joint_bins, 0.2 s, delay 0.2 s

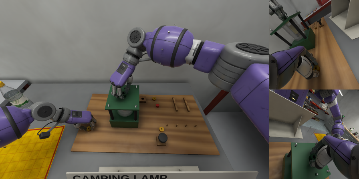R joints 113 14 -89 70 124 -82 -86, 475 50 938, 0 4 -100, -75 66 3, 18, tips 15 28 124, 24 61 126, 6 61 125, -11 43 56. L joints 61 70 -63 106 94 -41 -51, 401 236 756, 0 0 -100, -34 94 0, 15, tips 15 -28 125, 24 -59 126, 6 -56 126, -10 -43 56. Torso joints 408. Base. Head 0 47. Camera 174 0 1288, 68 0 -73, 0 -100 0

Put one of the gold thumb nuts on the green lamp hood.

128 128 128 128 128 128 128 11 127 117 131 129 135 130 128 132 129 128 128 128 133 134 132 138 129 122 136 1 128 128 128 128 128 128 128 128 128 128 128 128 128 128 128 128 128 128
